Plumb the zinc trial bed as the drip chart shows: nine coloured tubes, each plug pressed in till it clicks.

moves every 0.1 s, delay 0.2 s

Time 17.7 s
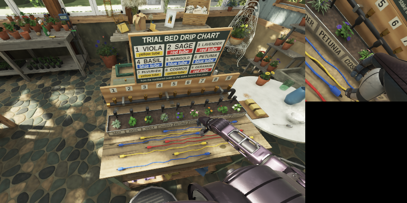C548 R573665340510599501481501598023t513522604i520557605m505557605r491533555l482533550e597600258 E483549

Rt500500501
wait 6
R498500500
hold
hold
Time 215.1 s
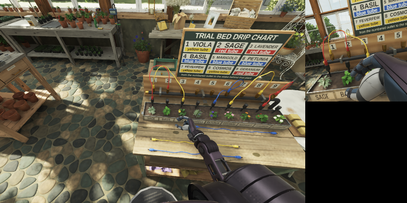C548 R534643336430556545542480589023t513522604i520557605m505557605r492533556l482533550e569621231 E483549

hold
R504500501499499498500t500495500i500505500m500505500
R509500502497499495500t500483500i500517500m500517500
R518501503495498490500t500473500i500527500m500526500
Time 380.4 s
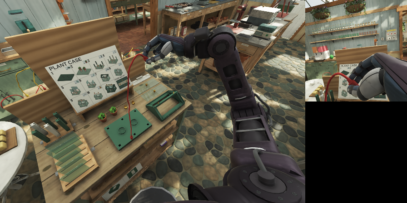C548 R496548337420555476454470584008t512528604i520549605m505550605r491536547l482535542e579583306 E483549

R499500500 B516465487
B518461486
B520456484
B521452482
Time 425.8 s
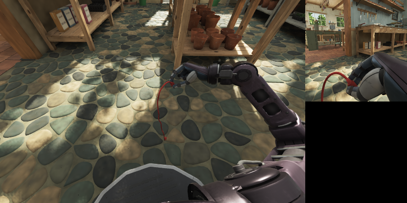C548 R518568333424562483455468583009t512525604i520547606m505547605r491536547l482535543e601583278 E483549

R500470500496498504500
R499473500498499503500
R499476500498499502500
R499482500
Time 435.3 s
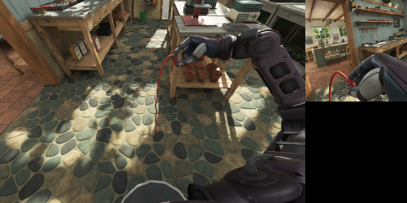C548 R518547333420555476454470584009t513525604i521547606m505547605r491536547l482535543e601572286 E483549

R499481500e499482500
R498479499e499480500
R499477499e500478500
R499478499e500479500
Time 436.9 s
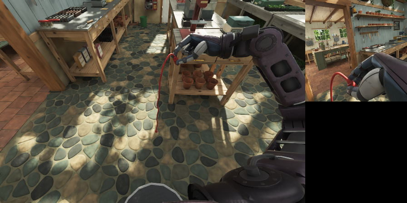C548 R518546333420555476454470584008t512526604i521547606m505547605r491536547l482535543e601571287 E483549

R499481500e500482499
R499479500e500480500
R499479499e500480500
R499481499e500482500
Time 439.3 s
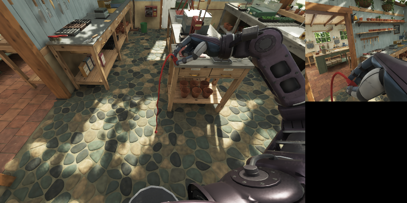C548 R518547333420555476454470584008t513526604i521547606m505547605r491536547l482535543e600570286 E483549

R499490500t501511497i498495498m500493497e500490498
R499494500
hold
hold
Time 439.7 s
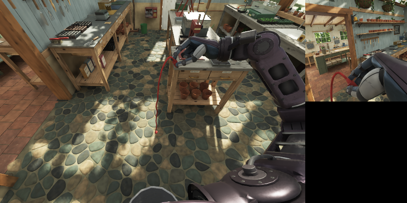C548 R518548333420555476454470584008t513526604i521547606m505547605r491536547l482535543e601572286 E483549

hold
hold
hold
hold
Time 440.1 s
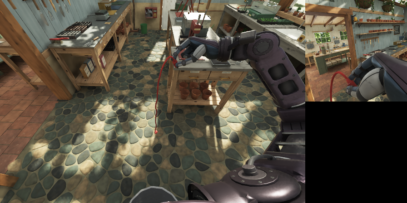C548 R518548333420555476454470584009t513526604i520547606m506546605r491536547l482535543e600572286 E483549

hold
hold
hold
B500504496
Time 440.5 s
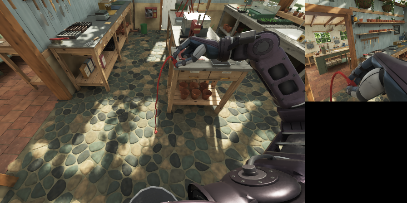C548 R518548333420555476454470584009t514526604i520547606m506546605r491536547l482535543e600572286 E483549

B500510491
B500518484
B500525478
B500531471
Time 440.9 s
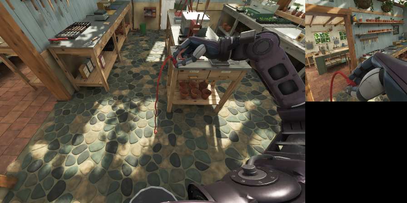C548 R517548333420554476454470584009t514526604i520547606m506546605r491536547l482535543e599572285 E483549

B500537465
B501544460
B501550455
Rt499511497 B502554450
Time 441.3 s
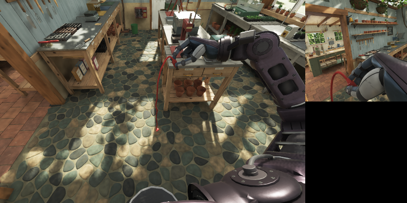C548 R517548333420555476454470584009t514526604i520547606m506546605r491536547l482535543e600572286 E483549

B502559445
B502563441
Ri499496499 B502567438
B503570435
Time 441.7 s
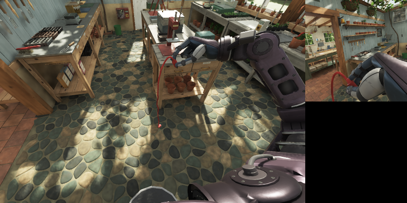C548 R517548333420555476454470584009t513525604i520547606m506546605r491536547l482535543e598572283 E483549

B503572434
B503574432
B503575430
B504576430
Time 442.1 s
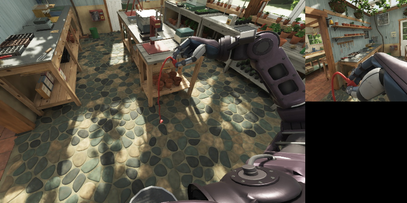C548 R517548333420555476454470584009t513525604i520547606m506546605r491536547l482535543e600572286 E483549

B504576430
B503574432
B503572433
B503570435
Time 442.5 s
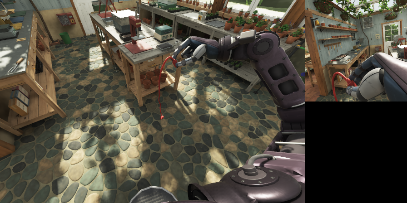C548 R518548333420554476454470584009t513525604i520547606m506546605r491536547l482535543e600572287 E483549

B503568437
B502564441
B502560445
B501555449
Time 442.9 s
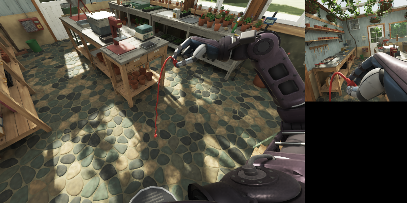C548 R518548333420554476454470584009t513525604i520547606m506546605r491536547l482535543e600572286 E483549

B501550454
B501544459
R499500500 B501538465
B500532471
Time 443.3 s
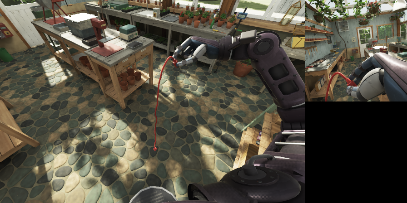C548 R518548334420555476454470584009t513525604i520547606m506546605r491536547l482535543e600573284 E483549

B500524477
B500518483
B500511490
B500504496
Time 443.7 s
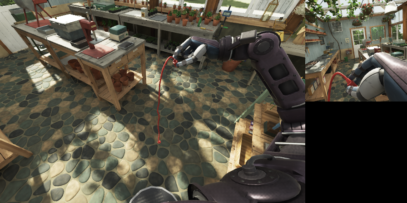C548 R518548333420555476454470584009t513525604i520547606m506546605r491536547l482535543e601573286 E483549

B499498498
B498493497
B496488496
B495482494
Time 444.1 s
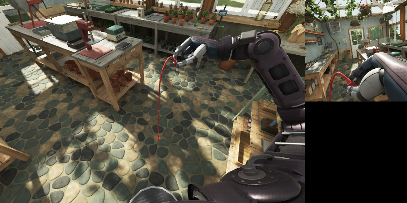C548 R518548333420555476454470584009t513525604i520547606m506546605r491536547l482535543e601572286 E483549

B493477491
B492473489
B490469488
B489464486
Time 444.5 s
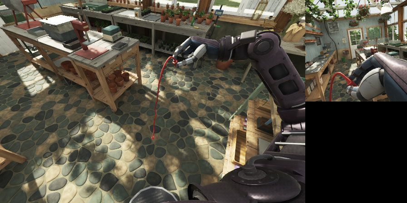C548 R518548333420555476454470584009t513525604i520547606m506546605r491536547l482535543e603572285 E483549

B488460485
B486457483
B485453482
B484449480
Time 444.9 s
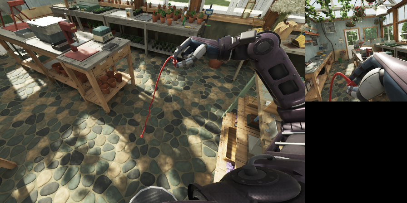C548 R518548333420555476454470584009t513525604i520547606m506546605r491536547l482535543e601572286 E483549

B483447479
B482444478
B482442477
B481441477
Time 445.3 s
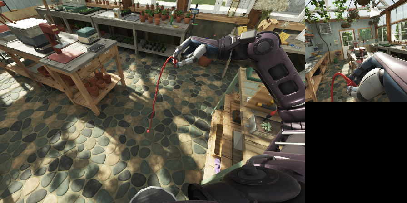C548 R518548333420555476454470584009t513525604i520547606m506546605r491536547l482535543e601572286 E483549

B480439476
B480437476
B480437475
B480437475
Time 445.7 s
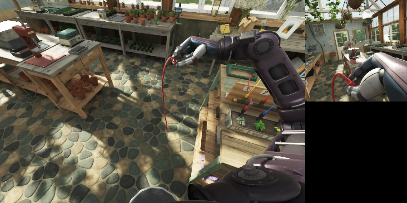C548 R518548333420555476454470584009t513525604i520547606m506546605r491536547l482535543e601572286 E483549

B480437476
B480436476
B480438476
B480440476
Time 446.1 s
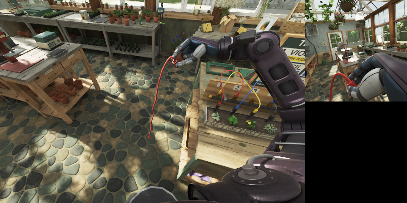C548 R518548333420555476454470584009t513525604i520547606m506546605r491536547l482535543e601572286 E483549

B481442477
B482444478
B483446479
B484449480
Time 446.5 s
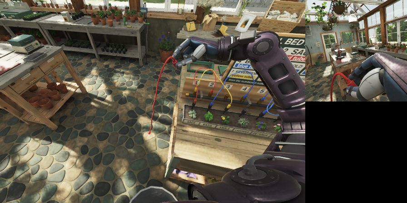C548 R517548333420554476454470584009t513525604i520547606m506546605r491536547l482535543e600572286 E483549

B485452481
B486455483
B487459484
B488463486
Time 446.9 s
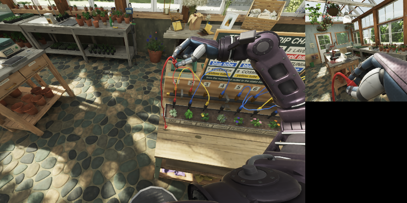C548 R517548333420554476454470584009t513525604i520547606m506546605r491536547l482535543e603572285 E483549

B490467487
B492472489
B493476491
B494481493
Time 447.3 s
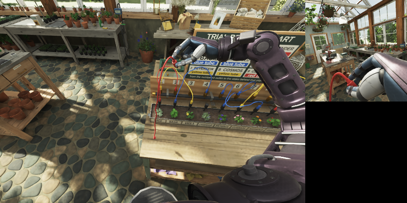C548 R517548333420554476454470584009t513525604i520547606m506546605r491536547l482535543e600572286 E483549

B496486495
B497492496
hold
hold
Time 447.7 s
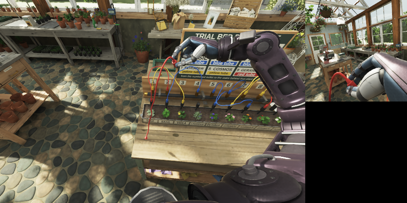C548 R517548333420554476454470584009t513525604i520547606m506546605r491536547l482535543e600572286 E483549

hold
hold
hold
hold
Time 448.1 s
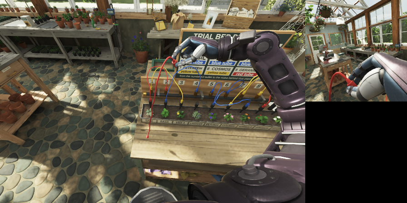C548 R517548333420555476454470584009t513525604i520547606m506546605r491536547l482535543e600572286 E483549

hold
hold
hold
hold
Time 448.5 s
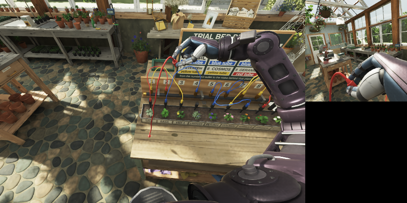C548 R518548333420554476454470584009t513525604i520547606m506546605r491536547l482535543e600572286 E483549

hold
hold
hold
hold
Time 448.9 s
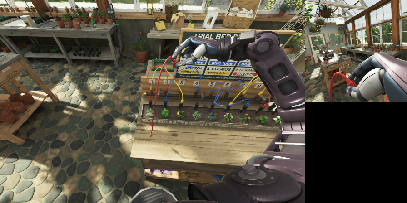C548 R518548333420555476454470584009t513525604i520547606m506546605r491536547l482535543e600572286 E483549

hold
hold
hold
hold
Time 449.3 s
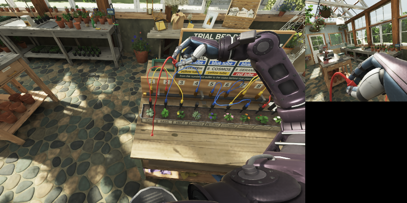C548 R518548333420555476454470584009t513525604i520547606m506546605r491536547l482535543e600572286 E483549

hold
hold
hold
hold
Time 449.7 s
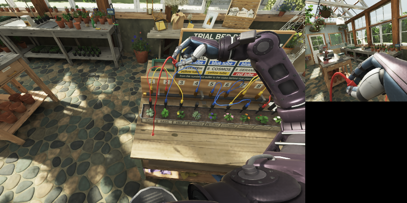C548 R518548333420555476454470584009t513525604i520547606m506546605r491536547l482535543e600572286 E483549

hold
hold
hold
hold
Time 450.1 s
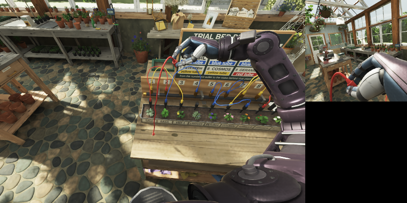C548 R518548333420555476454470584009t513525604i520547606m506546605r491536547l482535543e600572286 E483549

hold
hold
hold
hold
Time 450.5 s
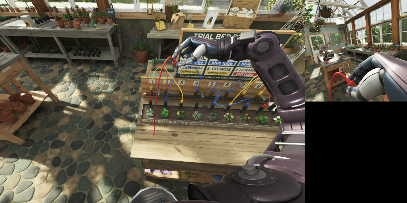C548 R518548333420555476454470584009t513525604i520547606m506546605r491536547l482535543e600572286 E483549

hold
hold
hold
hold
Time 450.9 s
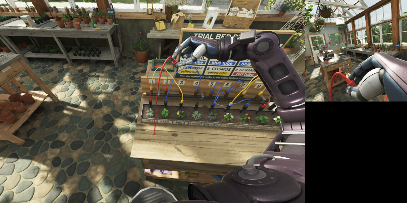C548 R518548333420555476454470584009t513525604i520547606m506546605r491536547l482535543e600572286 E483549

hold
hold
hold
hold
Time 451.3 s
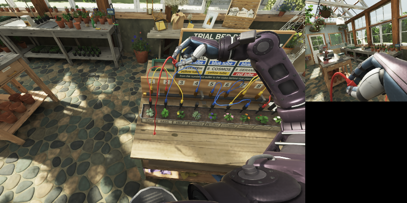C548 R518548333420555476454470584009t513525604i520547606m506546605r491536547l482535543e600572286 E483549

hold
hold
hold
hold
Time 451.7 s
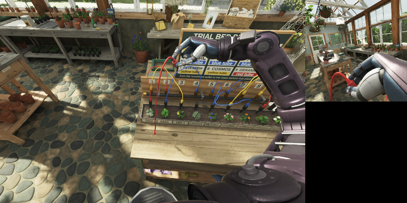C548 R518548333420555476454470584009t513525604i520547606m506546605r491536547l482535543e600572286 E483549

hold
hold
hold
hold
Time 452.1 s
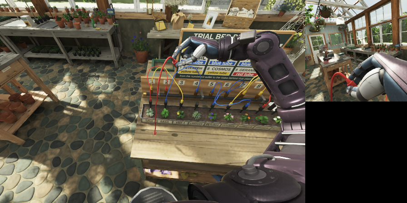C548 R518548333420555476454470584009t513525604i520547606m506546605r491536547l482535543e600572286 E483549

hold
hold
hold
hold
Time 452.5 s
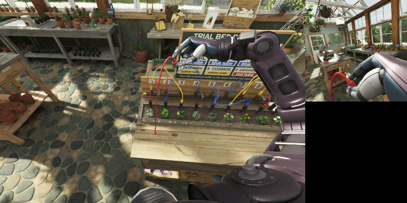C548 R518548333420555476454470584009t513525604i520547606m506546605r491536547l482535543e600572286 E483549

Ri499495498
hold
hold
hold
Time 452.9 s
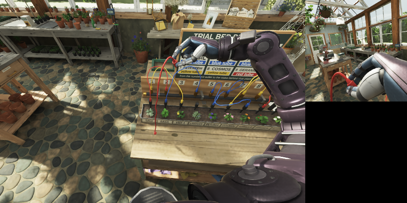C548 R518548333420555476454470584009t513525604i520547606m506546605r491536547l482535543e600572286 E483549

hold
hold
hold
hold
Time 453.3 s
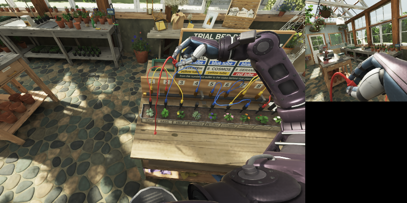C548 R518548333420555476454470584009t513525604i520547606m506546605r491536547l482535543e600572286 E483549

hold
hold
hold
hold
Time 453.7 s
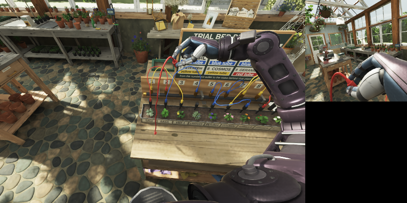C548 R518548333420555476454470584009t513525604i520547606m506546605r491536547l482535543e600572286 E483549

hold
hold
hold
hold
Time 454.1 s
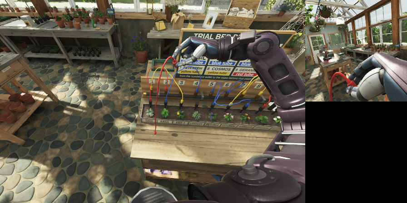C548 R518548333420555476454470584009t513525604i520547606m506546605r491536547l482535543e600572286 E483549

hold
hold
hold
hold
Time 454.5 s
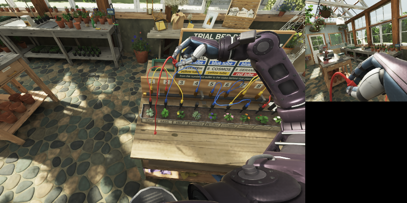C548 R518548333420555476454470584009t513525604i520547606m506546605r491536547l482535543e600572286 E483549

hold
hold
R492500503
R485501508
R476504515
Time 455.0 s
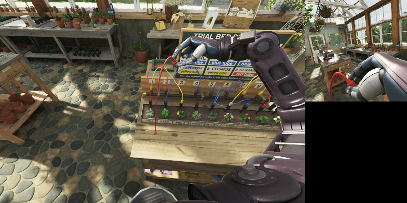C548 R517548333420555476454470584009t513525604i520547606m506546605r491536547l482535543e600572286 E483549

R470509518
R472519518500501500500t500512496m499493496
R480528514500502499500t500514496i499495498m499492496
R496535507500503498500t500516495i499494498
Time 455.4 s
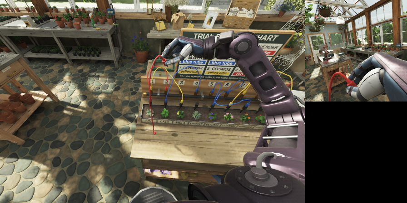C548 R508551339420555475454470584009t513525604i520547606m506546605r491536547l482535543e595574293 E483549

R510536500500503498500m499492496
R523534495500504498500t500514495i499495498m499493496
R530530492500505497500t500511497i499496499m500494497
R535526491500505496500
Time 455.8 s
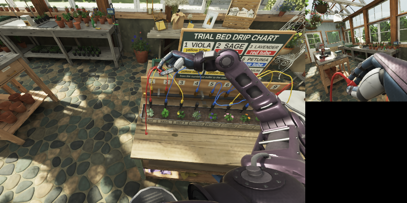C548 R507563342420556478456471585008t513526604i520547606m505546605r491536547l482535543e595579291 E483549

R537522491500505495500t500512496i499495498m500493496e519499463
R539519490499505495500t501514495i499494497m499492496
R541518490499506495500t501516495m499491496
R544518490499507495500
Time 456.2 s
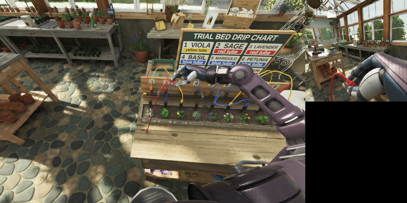C548 R523575339422560484462473588008t512526604i521546606m505547605r491536547l482535543e603577277 E483549

R546518490499507494500
R546517489499507494500
R547518489499507494500
R547519489499508494500
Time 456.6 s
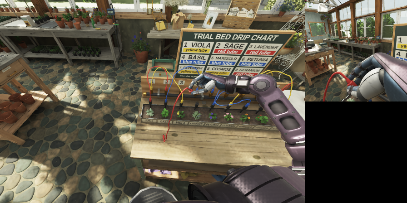C548 R541582336425565491469477592008t512526604i521546605m504547605r491536547l482535543e604586264 E483549

R548520489499508494500
R549521489499508493500e500503472
R549522489499508493500e503496472
R549523489499509493500e502495474
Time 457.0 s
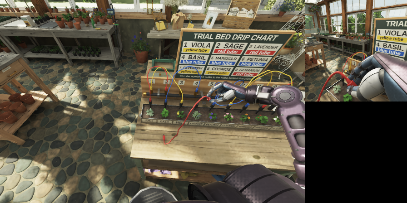C548 R558589332429570498476479595008t512526604i521546605m504547605r491536547l482535543e602593252 E483549

R549524489499510493500e502493475
R548527490499510493500e501494478
R547528490499510493500
R546530490499510493500
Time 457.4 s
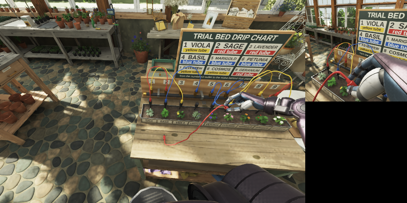C548 R578598328435576505486481597008t512526604i521546605m504547605r491536547l482535543e603591241 E483549

R544532490499510492500
R542535491499510492500
R541536491499510492500
R538538492499510493500
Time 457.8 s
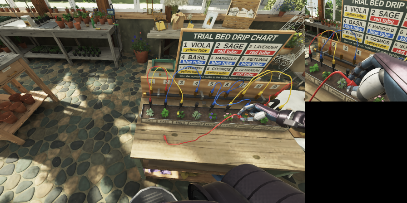C548 R599612324446583514499483599008t512526604i521546605m504547605r491536547l482535543e602592235 E483549

R535540493499510493500
R532541494499510493500
R529542494499509492500
R526544494499509493500
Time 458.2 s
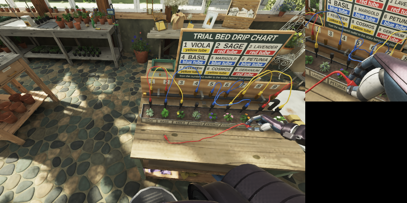C548 R615627321455587519511484598008t512526604i521546605m504547605r491536547l482535543e599596233 E483549

R522544495499509493500
R518540496499508494500
R513534497499506495500
R509526499499505496500i498494498m500490494
